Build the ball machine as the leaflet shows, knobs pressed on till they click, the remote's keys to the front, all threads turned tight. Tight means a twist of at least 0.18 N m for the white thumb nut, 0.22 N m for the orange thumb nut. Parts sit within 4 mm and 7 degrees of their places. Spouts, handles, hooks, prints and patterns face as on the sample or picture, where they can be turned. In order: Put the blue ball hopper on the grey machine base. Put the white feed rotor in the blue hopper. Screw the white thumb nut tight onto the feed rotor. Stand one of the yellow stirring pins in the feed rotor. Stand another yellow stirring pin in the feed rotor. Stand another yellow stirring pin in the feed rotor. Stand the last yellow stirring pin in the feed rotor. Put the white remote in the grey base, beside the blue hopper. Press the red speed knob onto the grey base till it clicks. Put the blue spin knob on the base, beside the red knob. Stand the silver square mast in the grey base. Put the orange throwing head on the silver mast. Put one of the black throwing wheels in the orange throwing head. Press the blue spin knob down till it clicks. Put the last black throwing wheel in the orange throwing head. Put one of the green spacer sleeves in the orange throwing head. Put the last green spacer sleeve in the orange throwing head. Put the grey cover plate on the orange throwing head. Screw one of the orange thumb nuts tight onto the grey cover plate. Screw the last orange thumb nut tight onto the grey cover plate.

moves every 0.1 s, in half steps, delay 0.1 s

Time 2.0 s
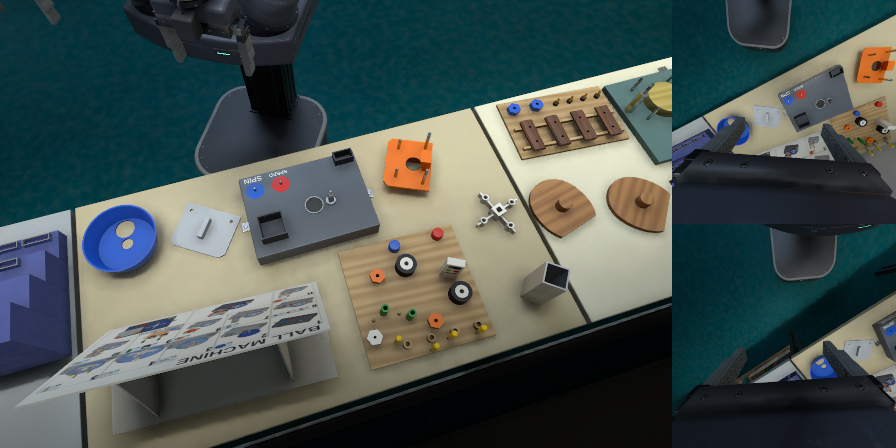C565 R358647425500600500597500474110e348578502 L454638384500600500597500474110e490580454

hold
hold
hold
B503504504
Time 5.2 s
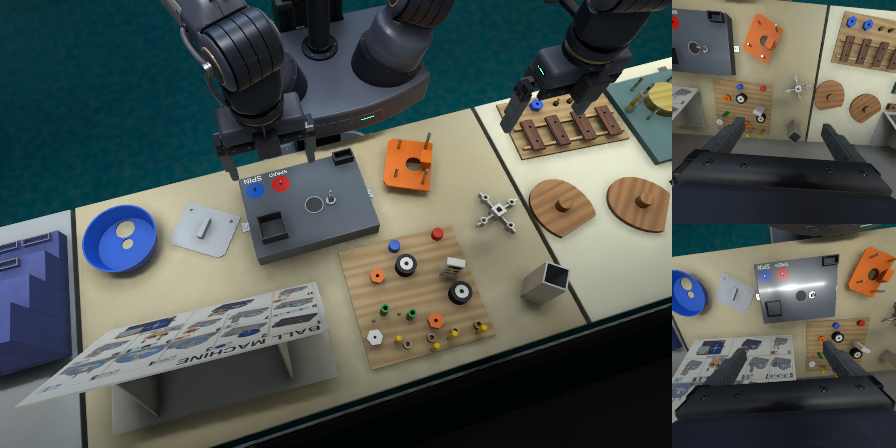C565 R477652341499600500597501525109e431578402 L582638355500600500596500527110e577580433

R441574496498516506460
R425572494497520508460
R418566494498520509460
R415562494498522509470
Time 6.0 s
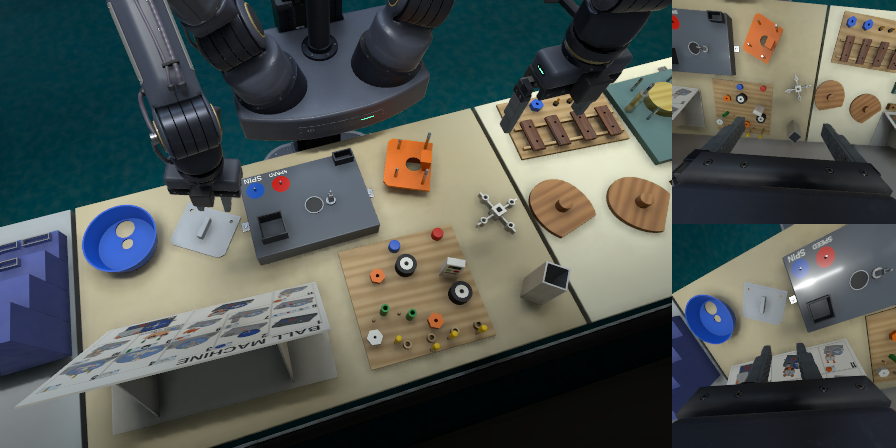C565 R444680338487599501599513495036e428580400 L582638355500600500596500527110e577580433

R408554494499524512500
R410552493500522510500
R409552495503524510500
R412554495503524510500
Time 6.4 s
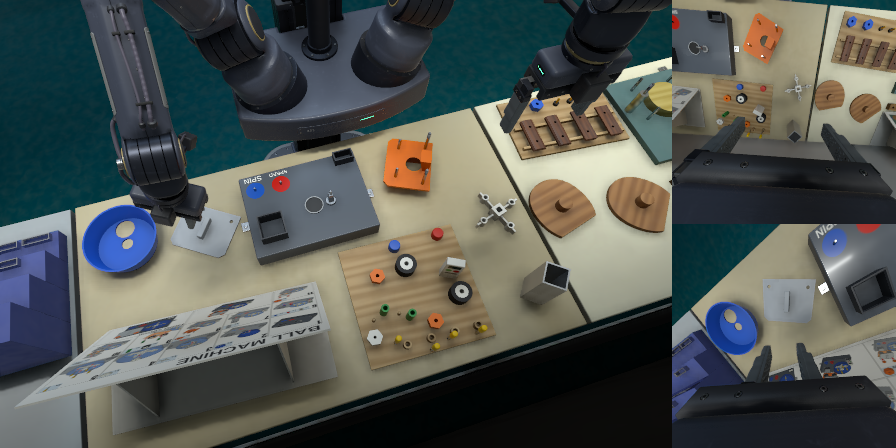C565 R424692337480598505595520478036e428583392 L582638355500600500596500527110e577580433

R412556495502522511500
R416558495502520511500
R422562497501520508500
R438560496501518506500
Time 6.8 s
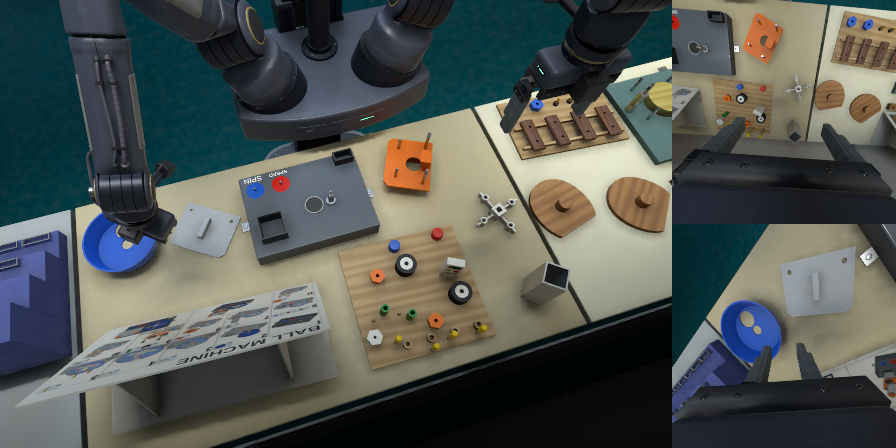C565 R404707335474596512588528462036e427590380 L582638355500600500596500527110e577580433

R454556498501512506500
R476544499500506503500
R489528502
R496512502499502502500
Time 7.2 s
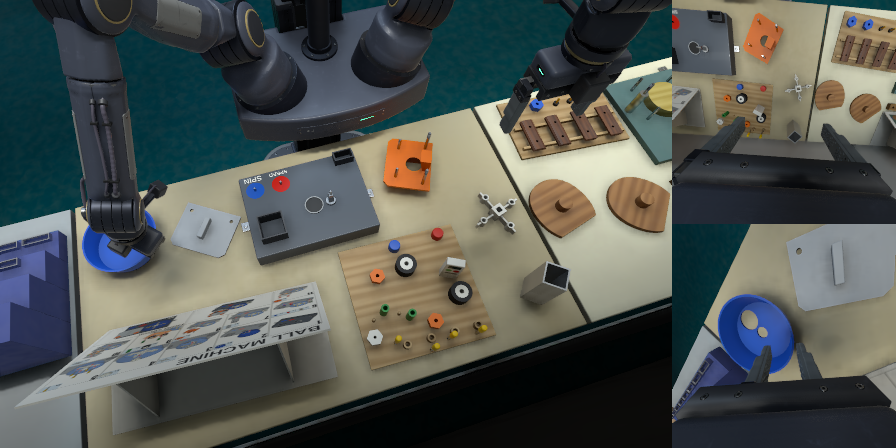C565 R399715335474596513586530458036e425596372 L582638355500600500596500527110e577580433

hold
hold
R502498501
hold
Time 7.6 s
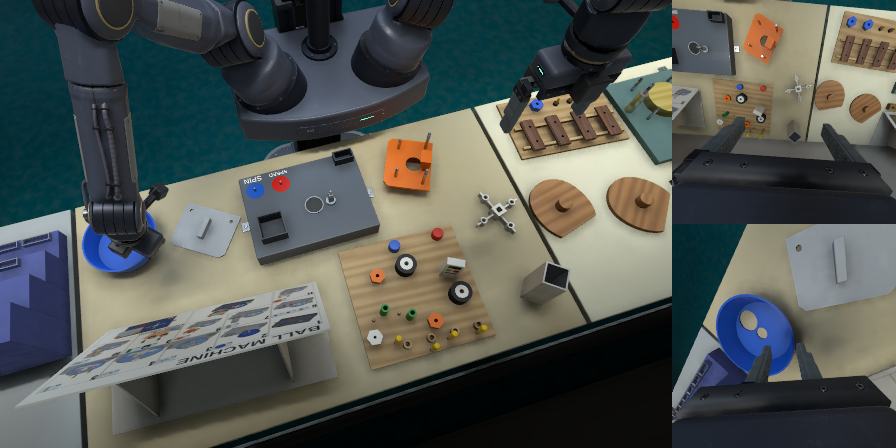C565 R399716335473595513585530457036e426596371 L582638355500600500596500527110e577580433

hold
hold
R500496503
hold
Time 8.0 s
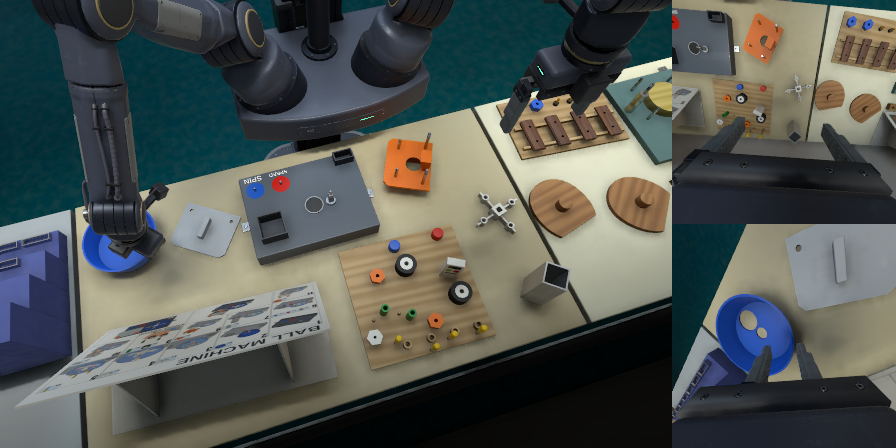C565 R399716335473595513585530458036e426596372 L582638355500600500596500527110e577580433

hold
hold
R502514501
R502532501
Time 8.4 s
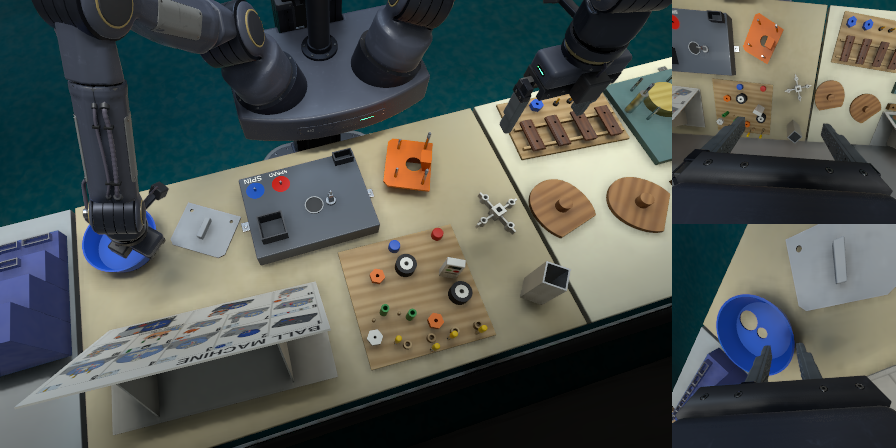C565 R399717335473595513585530458036e426597371 L582638355500600500596500527110e577580433

R500544503
R500546503
R500538503
R500526503
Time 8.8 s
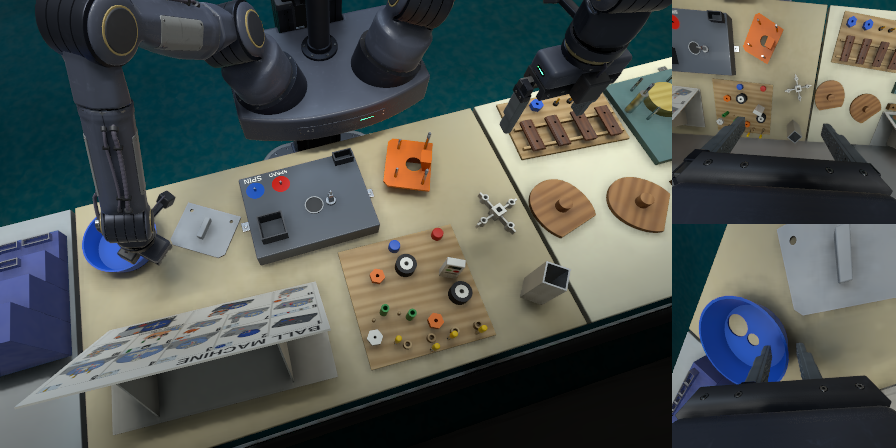C565 R399726335473595513585530458036e426602365 L582638355500600500596500527110e577580433

R500512503
hold
hold
R500498503500500500465
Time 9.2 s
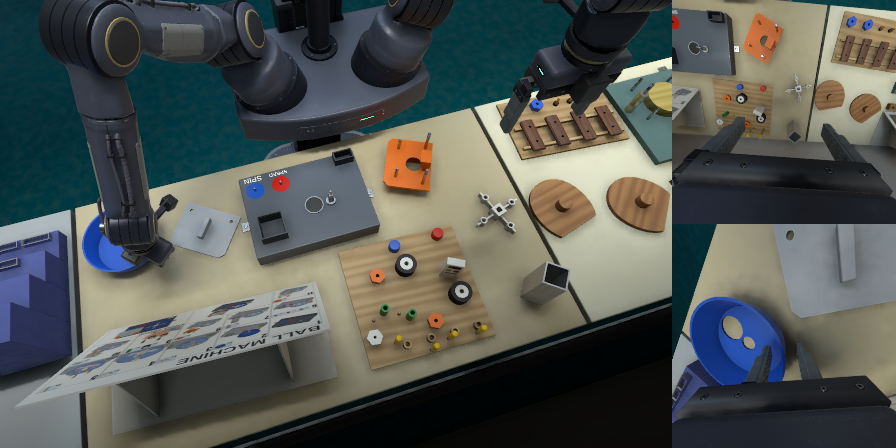C565 R399728335473595513585530458036e426603364 L582638355500600500596500527110e577580433

hold
hold
hold
hold
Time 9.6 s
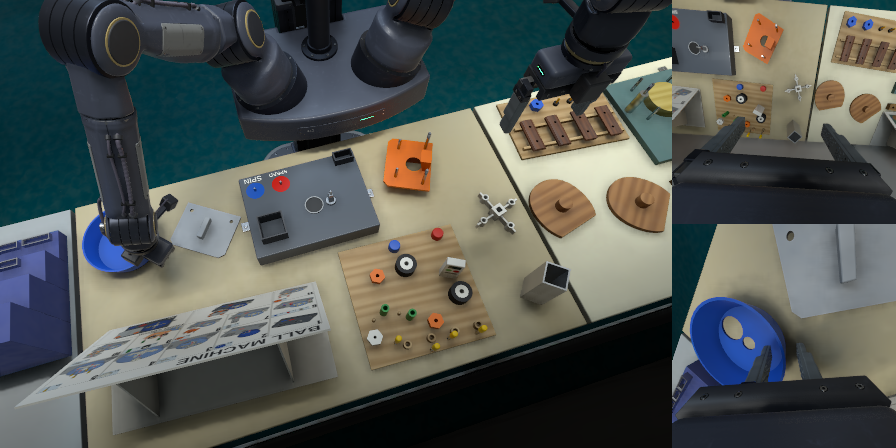C565 R399728335473595513585530458036e426603364 L582638355500600500596500527110e577580433

hold
hold
hold
hold
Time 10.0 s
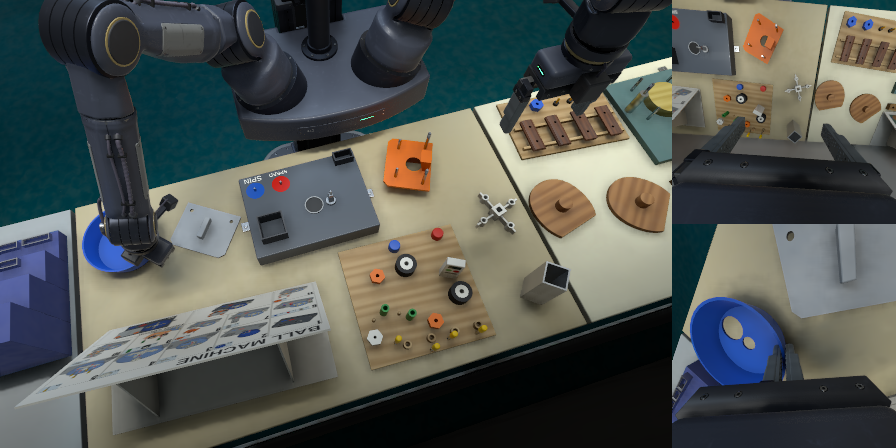C565 R399728335473595513585530458003e426603364 L582638355500600500596500527110e577580433

hold
hold
hold
R505478504500498500500
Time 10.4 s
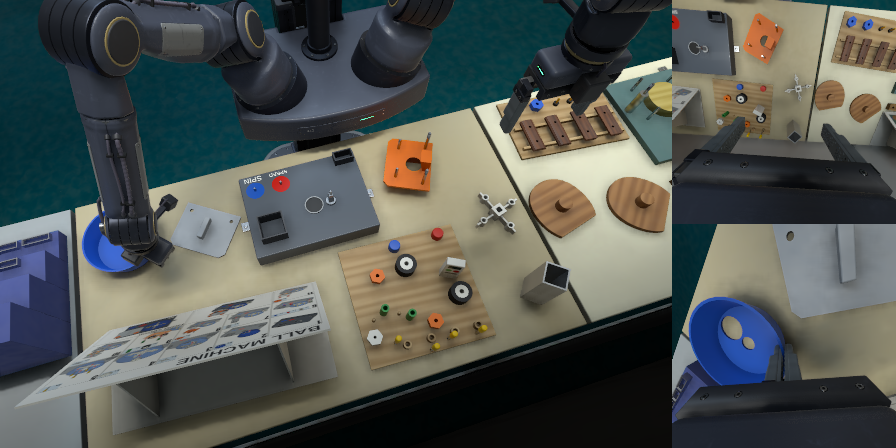C565 R399728335473595513585530458002e426603364 L582638355500600500596500527110e577580433

R514456508500494500500
R540440517500484500500
R564436528500474500500
R583442536500466500500
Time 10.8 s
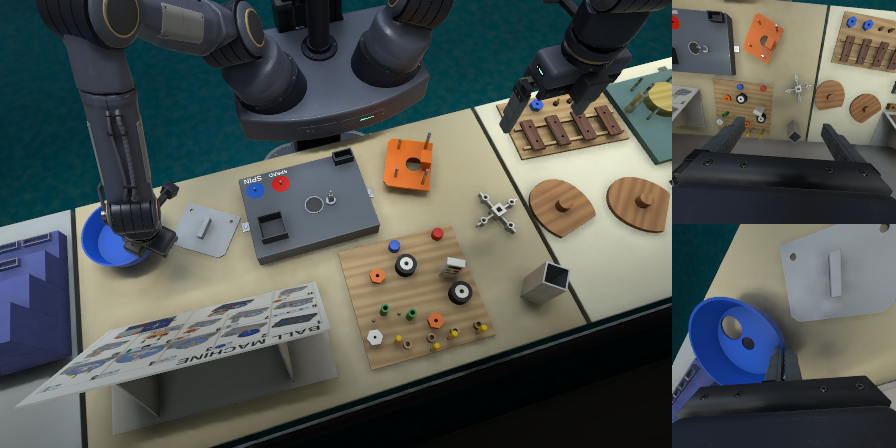C565 R409716339472596509591529470002e429594373 L582638355500600500596500527110e577580433

R589452538502464501500
R590460539502464501500e519464549
R593464539500462500500
R595468540500462500500
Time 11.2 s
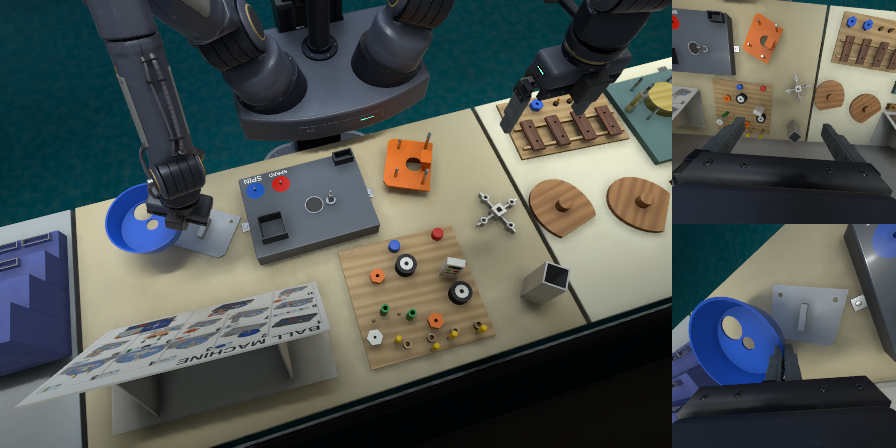C565 R427708346470595502595530494002e434585384 L582638355500600500596500527110e577580433

R596470541500462500500
R596472541501462498500
R598474543501460498500
R598476543500460500500
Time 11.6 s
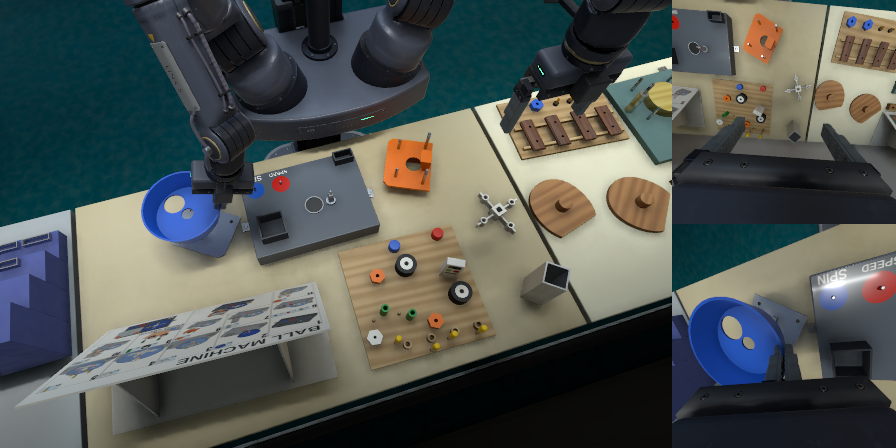C565 R447702355472596493593529521002e437580392 L582638355500600500596500527110e577580433

R599478541500460500500
R599480541502462501500
R598484543502462501500
R599486541501460498500
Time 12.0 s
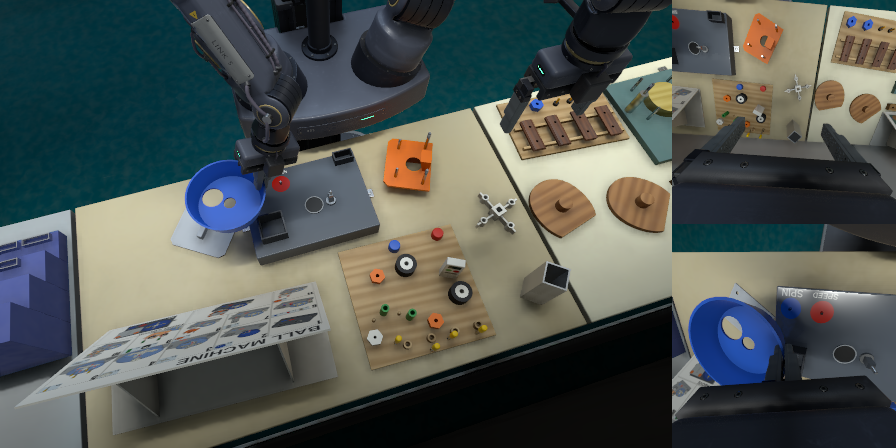C565 R469698363474595485583530548002e443579394 L582638355500600500596500527110e577580433

R601486542501460498500
R599488541500462500500
R601492542500460500500
R598498543501460498500
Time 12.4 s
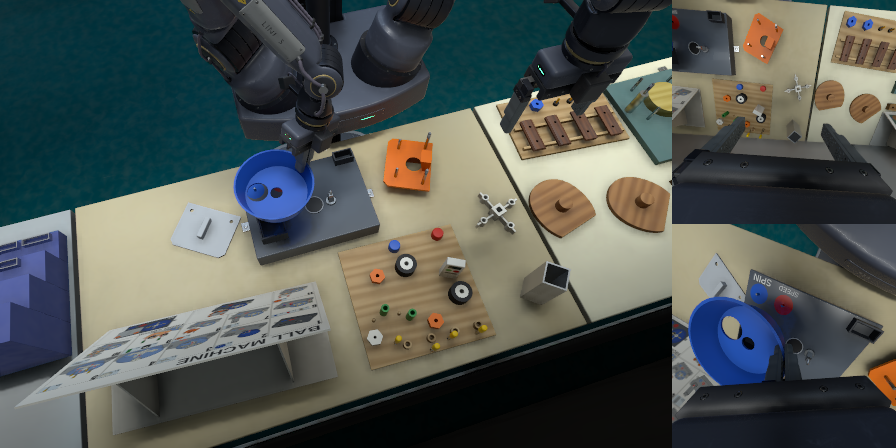C565 R490696372479596479565530570002e454579393 L582638355500600500596500527110e577580433

R595502540501462498500
R575512533500470500500
R557520524500478500500
R529522514
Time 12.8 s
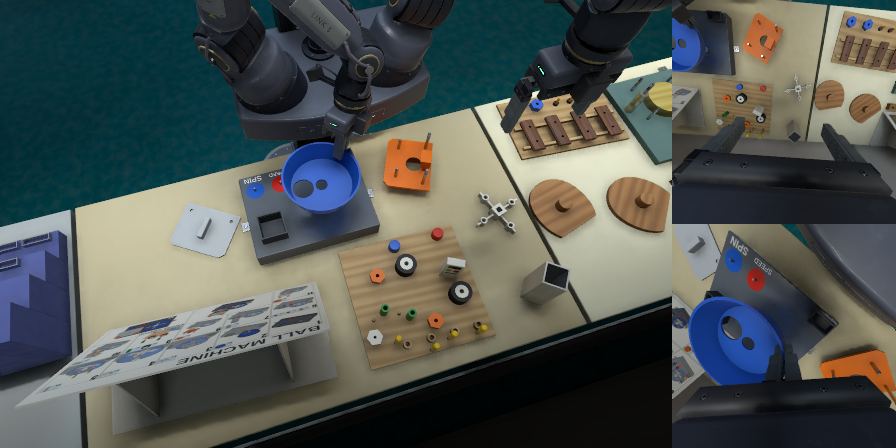C565 R507699379485596475547529583002e467581391 L582638355500600500596500527110e577580433

R509522504498496499500
hold
R496502502500500500500
hold
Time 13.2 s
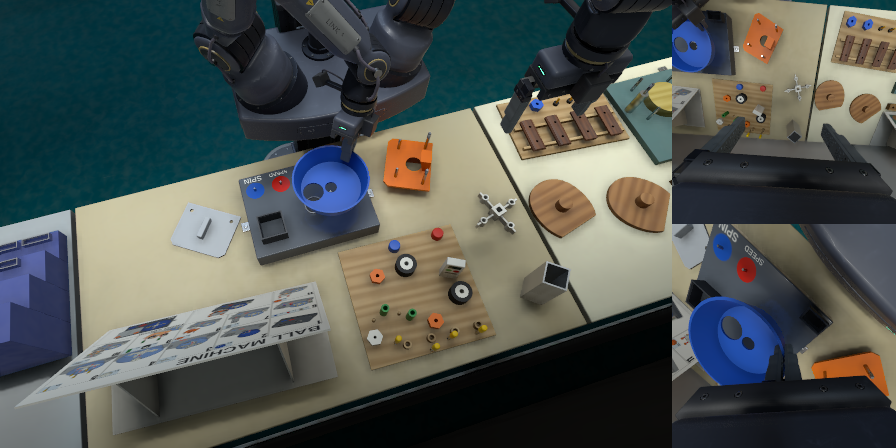C565 R509702380486596475546529584002e471582390 L582638355500600500596500527110e577580433

R499498502
hold
hold
hold
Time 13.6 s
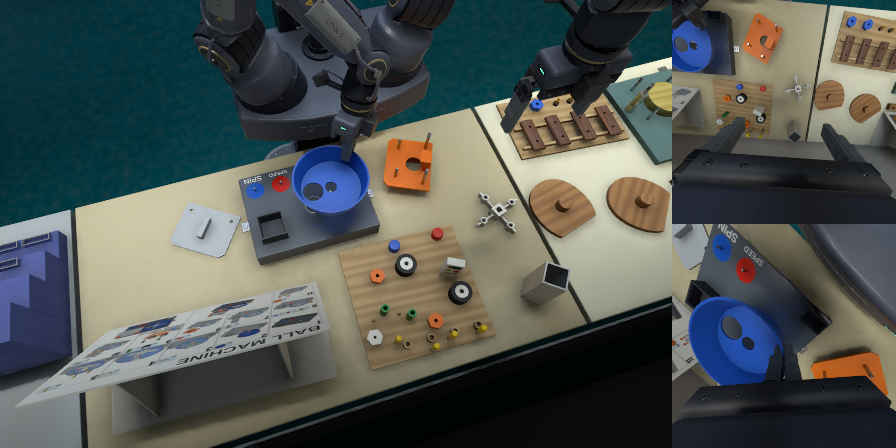C565 R509702380486596475546528584002e471582390 L582638355500600500596500527110e577580433

hold
hold
hold
R497498500
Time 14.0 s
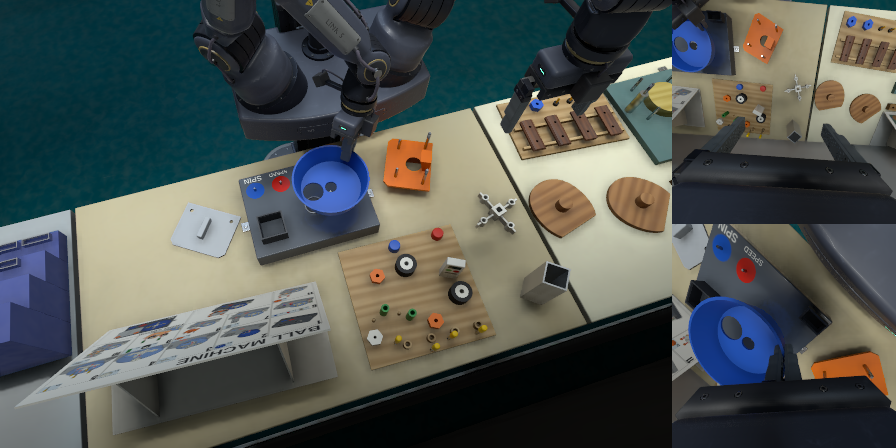C565 R509702380486596475546528584002e471582390 L582638355500600500596500527110e577580433

hold
R497500500
hold
hold
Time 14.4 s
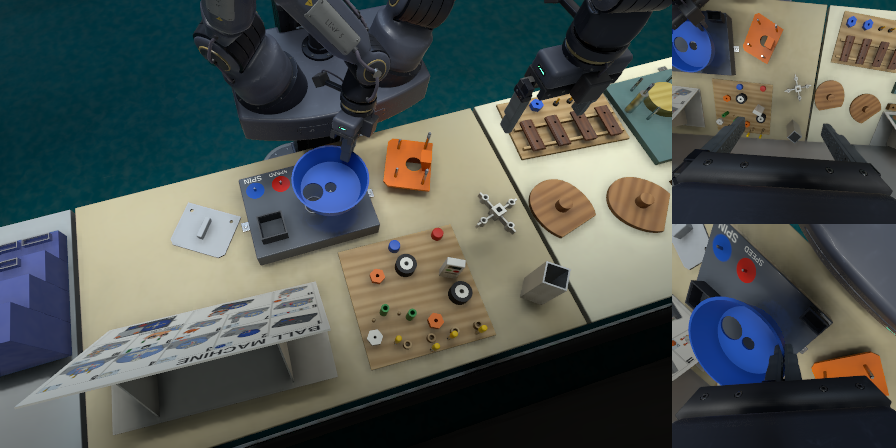C565 R509702380486596475546528584002e471583390 L582638355500600500596500527110e577580433

hold
hold
hold
R499520502
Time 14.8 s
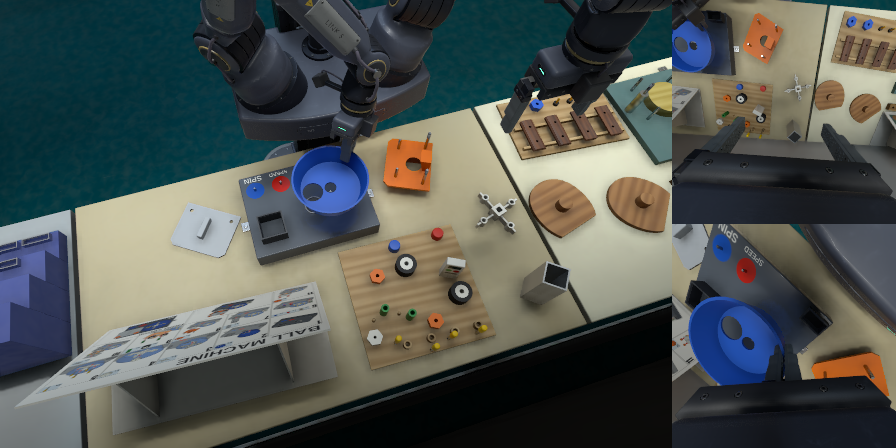C565 R509702380486596475546528584002e471583390 L582638355500600500596500527110e577580433

R497542500
R497552500497500500500
R499550502
R499540502
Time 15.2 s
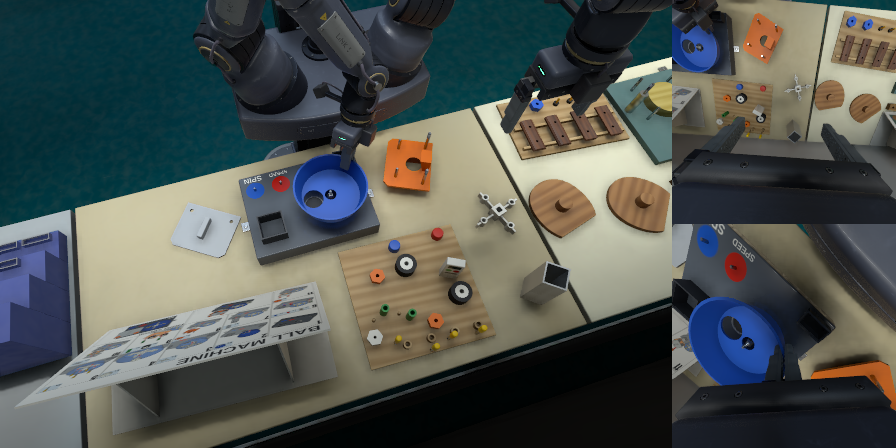C565 R509714380486596475546529584002e481587388 L582638355500600500596500527110e577580433

R497528500
R497512500
hold
hold
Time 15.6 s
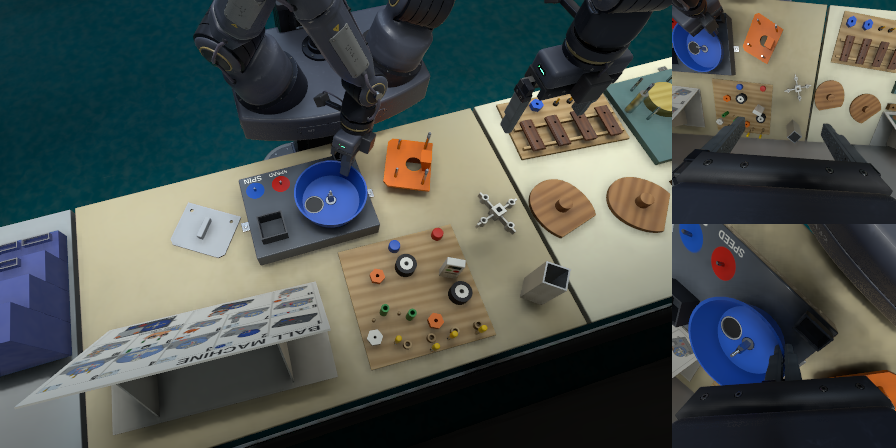C565 R509716379486596475546529584002e485589387 L582638355500600500596500527110e577580433

R499500502500500500522
hold
hold
hold
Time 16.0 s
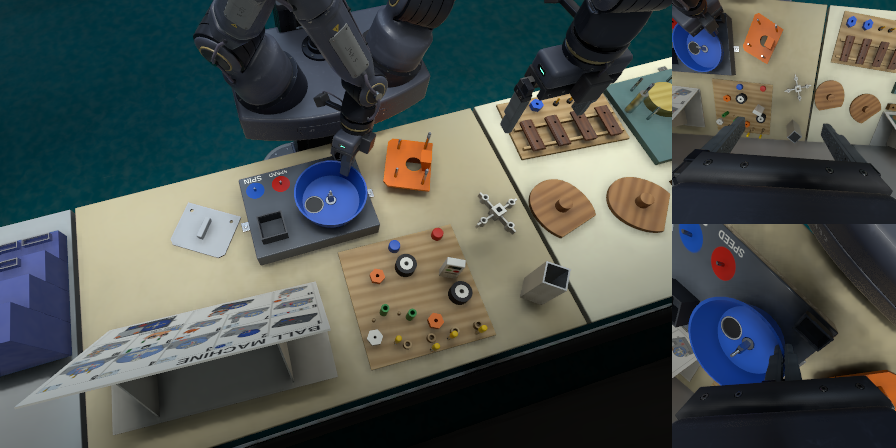C565 R509716379486596475546529584002e485589387 L582638355500600500596500527110e577580433

hold
hold
R497498500
hold
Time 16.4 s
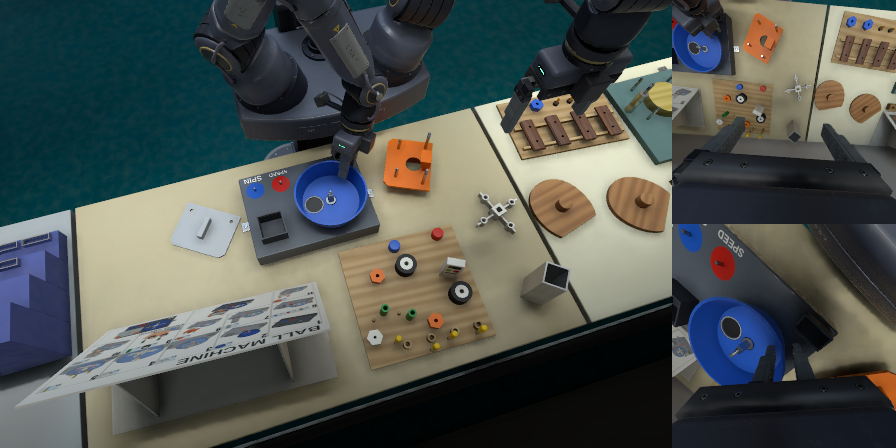C565 R509716379486596475546529584024e485589387 L582638355500600500596500527110e577580433

hold
hold
R499474502 L502524504500498500460
R497448500 L506552505500494500460
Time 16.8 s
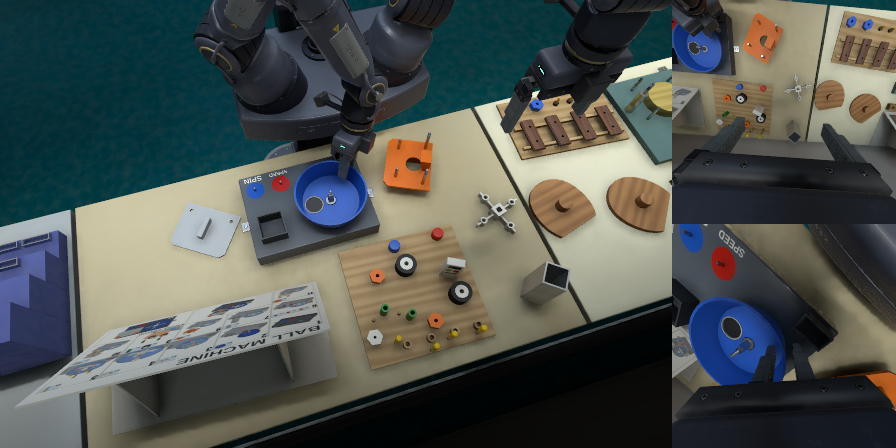C565 R509714379486596475546529584024e483588388 L583640355500600500596500527110e577580433

R491434496501502498500 L511576506500492500460
R480432490 L515592506500490500500
R456438472503504500500 L517600507500490500460
R435450457504506498500 L516598509498490499460
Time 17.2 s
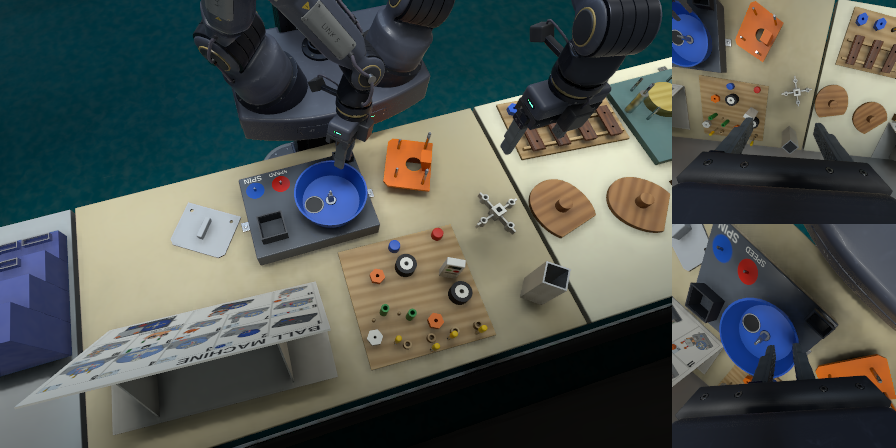C565 R504701376486596476547528584024e465581390 L586659356500600501594500534073e579581431

R418462447505506496500 L516602509498488499467
R413472443507506498500 L517602507500488500500
R414480444507506498500 L515598506500490500500
R412484440505508496500 L518602509498490499500
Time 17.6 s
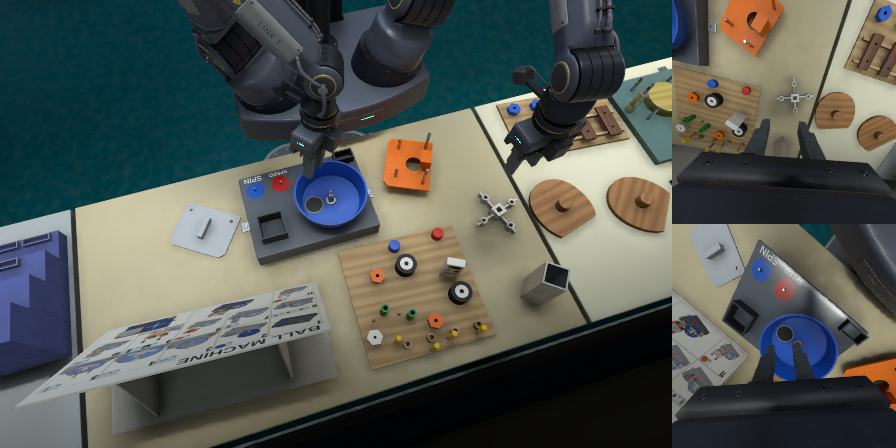C565 R484694363488598482553521582024e444579394 L590684357500600501591500542040e582584425

R413488443505508496500 L517600507498490499500
R411490442504506498500 L517600507500490500500
R411492439504506498500 L517602507500490500500
R412494440505506496500 L517598507498488499500
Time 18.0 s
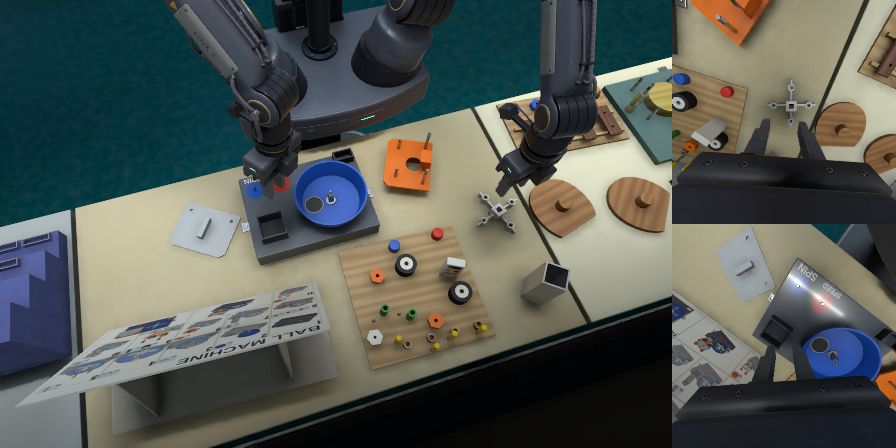C565 R467692352490598486557517580024e433579398 L593703358500600501588500548040e585591414

R411496442505506496500 L517588507498490499500
R413496443505506496500 L512570504498492499500
R411496442505508496500 L509550504
R411498439505508496500 L505532504500498500500
